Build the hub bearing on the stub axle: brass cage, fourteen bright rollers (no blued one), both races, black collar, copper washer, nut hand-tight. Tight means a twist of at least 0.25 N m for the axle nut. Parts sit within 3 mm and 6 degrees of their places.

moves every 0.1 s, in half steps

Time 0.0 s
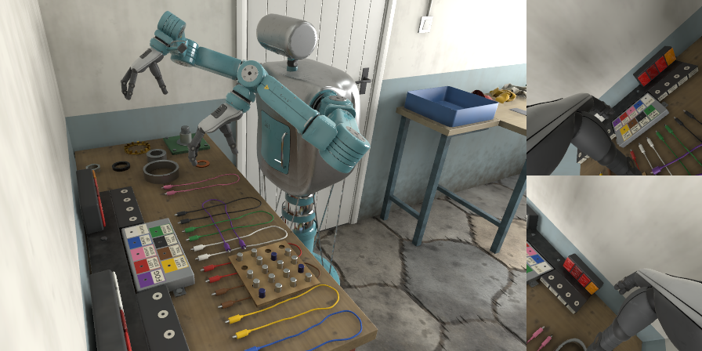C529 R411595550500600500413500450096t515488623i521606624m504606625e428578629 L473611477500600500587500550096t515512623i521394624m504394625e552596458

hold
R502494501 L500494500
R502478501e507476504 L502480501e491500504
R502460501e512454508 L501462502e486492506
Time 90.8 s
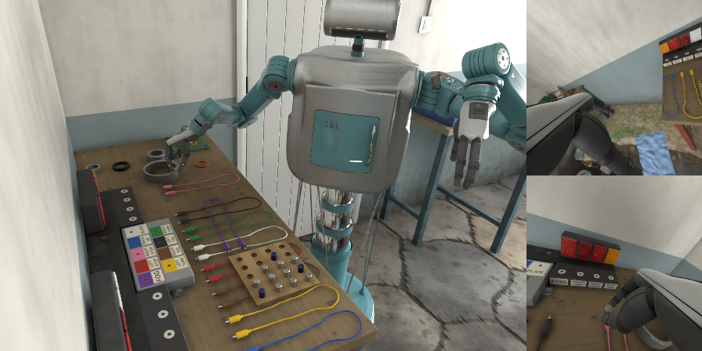C529 R432652538494594466401497512003t516534624i516559625m506545563e485633614 L605591428500600500530500595096t515512623i521394624m504394625e668587467

R459482603502538501500
R463484604502540501500e536496527
R467486603499540502500e535494524
R474486601500540500500e533496522
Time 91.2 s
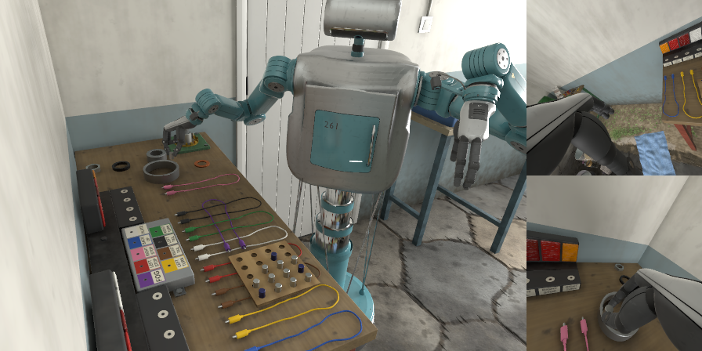C529 R424649560484594469408497539003t516534624i516559625m506545563e493632620 L605591428500600500530500595096t515512623i521394624m504394625e668587467

R481486598502540501500e529498514
R485488598502540501500e528498512
R488490594502540501500e526498511
R491490593502540501500e521500508
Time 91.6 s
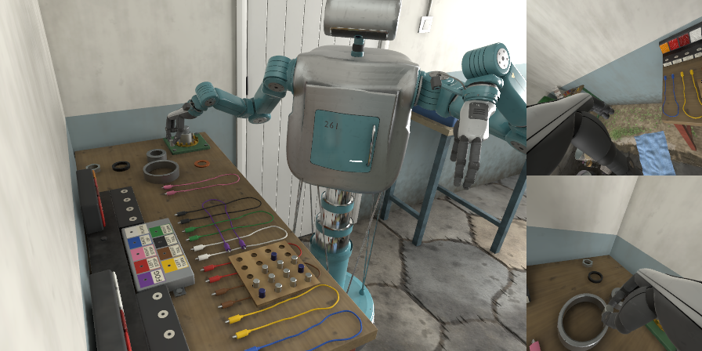C529 R421647578477594474421497561003t516534624i516559625m506545563e500632623 L605591428500600500530500595096t515512623i521394624m504394625e668587467

R495490592500540500500e519498507
R499492591500540500500e519498507
R500494589502540501500e517498507
R502496588502538501500e513500504
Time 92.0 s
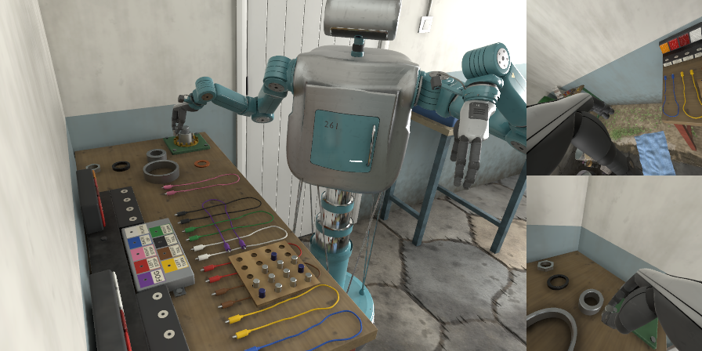C529 R420645601470594483445497584003t516534624i516559625m506545563e504632624 L605591428500600500530500595096t515512623i521394624m504394625e668587467

R505496587500538500500e512498503
R509498586500540500500e511498505
R511500586502540501500
R512502584502540501500
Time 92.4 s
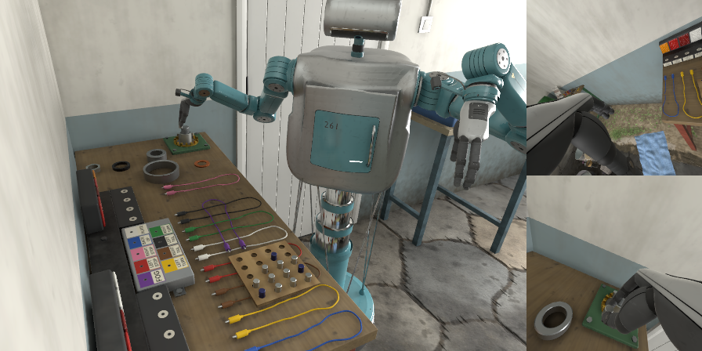C529 R422644619466594493471497596003t516534624i516559625m506545563e506631625 L605591428500600500530500595096t515512623i521394624m504394625e668587467

R514506583500540500500
R514510583500540500500e506498502
R516518583501540498500e505496504
R519526582502538499500e506500500
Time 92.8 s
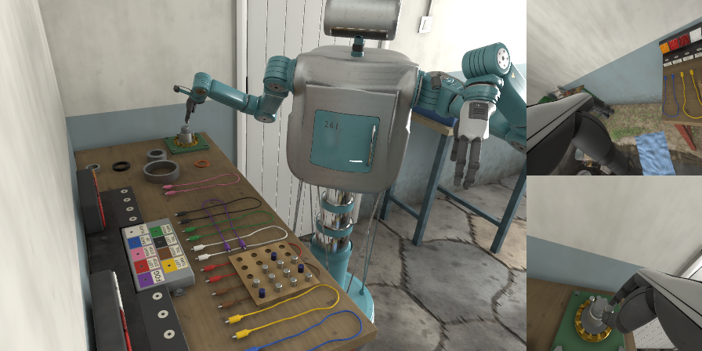C529 R425647635466594501497498600003t516534624i516559625m506545563e508631625 L605591428500600500530500595096t515512623i521394624m504394625e668587467

R520544578502538501500e510508494
R517560571502536501500
R515572552500526500500
R508572531500516500500
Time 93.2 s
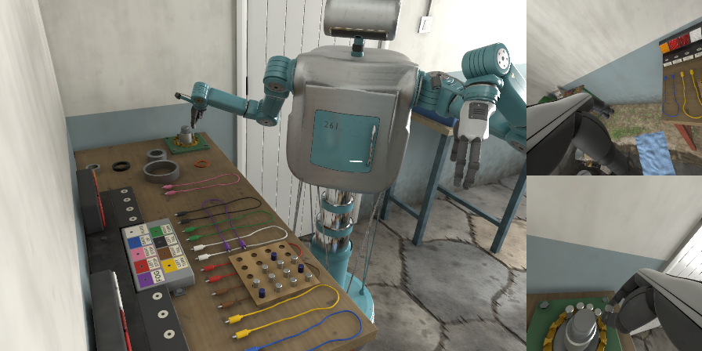C529 R429661651468594510523497597003t516534624i516559625m506545563e510634623 L605591428500600500530500595096t515512623i521394624m504394625e668587467

R504554514
R501530504
R500512500
R500504500
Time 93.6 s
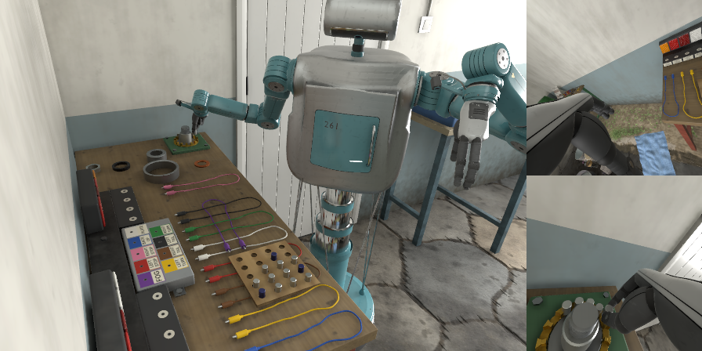C529 R429667652468594511524497597003t516534624i516559625m506545563e511636621 L605591427500600500530500595096t515512623i521394624m504394625e668587467

hold
hold
hold
R502508499
R503516497
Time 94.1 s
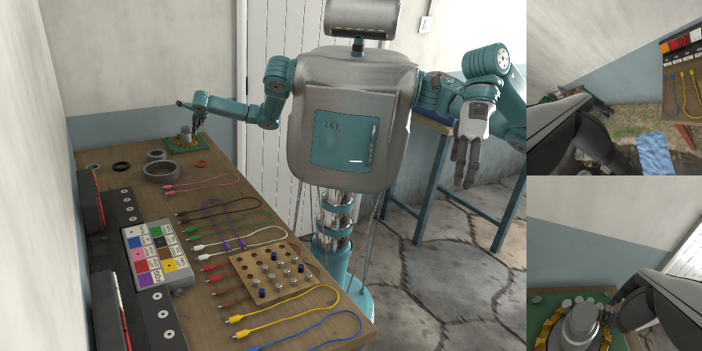C529 R429667652468594511524497597003t516534624i516559625m506545563e511637621 L605591428500600500530500595096t515512623i521394624m504394625e668587467

R502518499
R501512498
R499506498
R497502497
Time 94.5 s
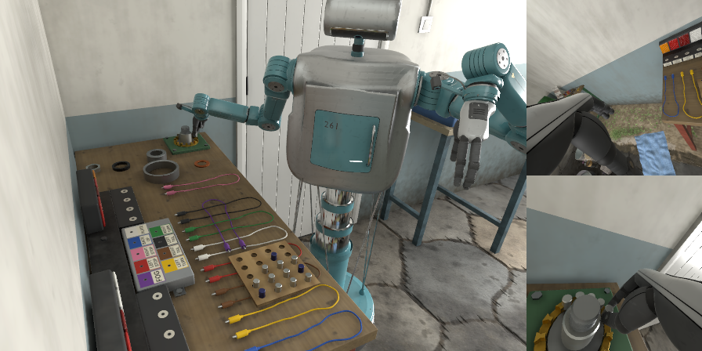C529 R430670652468594511524497597003t516534624i516559625m506545563e511638620 L605591428500600500530500595096t515512623i521394624m504394625e668587467

hold
R498502499t500511497i502488496
R500504500
R500506500
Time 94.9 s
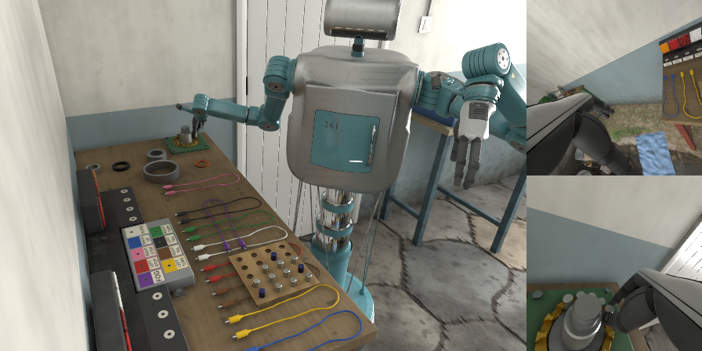C529 R429671652468594511524497597003t515534624i516559625m506545563e511638619 L605591428500600500530500595096t515512623i521394624m504394625e668587467

hold
hold
hold
Rt501506498i501494498
Rt500499500i500499500
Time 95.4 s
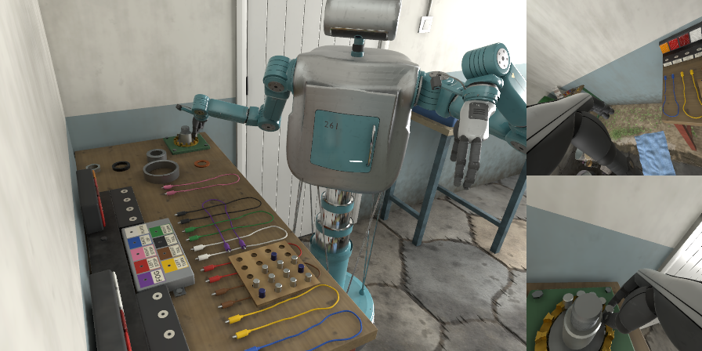C529 R429671652468594511524497597004t515533624i516560625m506545563e511638619 L605591428500600500530500595096t515512623i521394624m504394625e668587467

Ri500501500
Rt500499500i500502500
Rt500498500i500502500
Rt500498500i500502500
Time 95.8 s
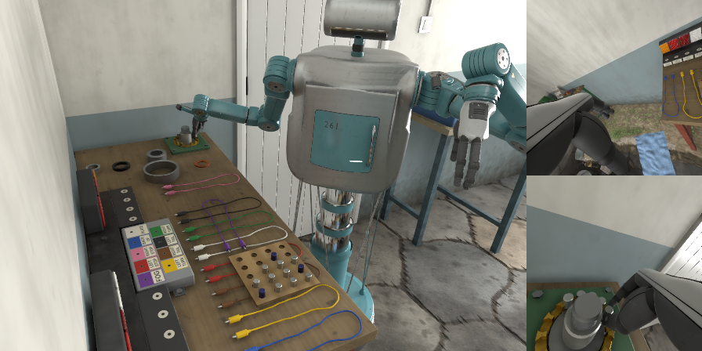C529 R429671652468594511524497597007t515531624i516562625m506545563e511638619 L605591428500600500530500595096t515512623i521394624m504394625e668587467

hold
hold
R500492500t500498500i499503500m500500502
R500478500t500498500m500499507e499490510
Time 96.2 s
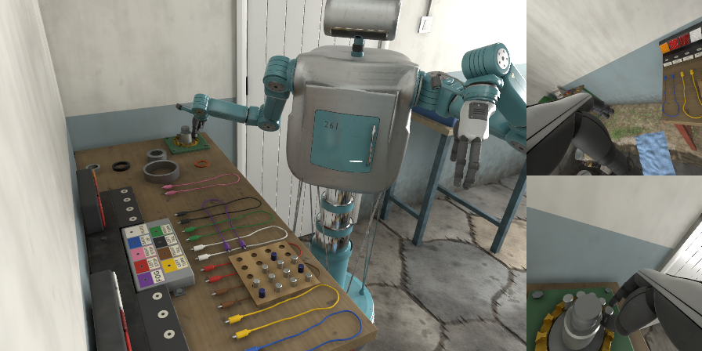C529 R429670652468594511524497597010t515529624i515564625m506545564e511638619 L605591428500600500530500595096t515512623i521394624m504394625e668587467

R500458492502496501500t500498500m500499505e500486516
R498440479502488499500i500501500m500498505e499484518
R496436463505478497500m500498504e500484516
R494448448507470496500m500499504e504484516
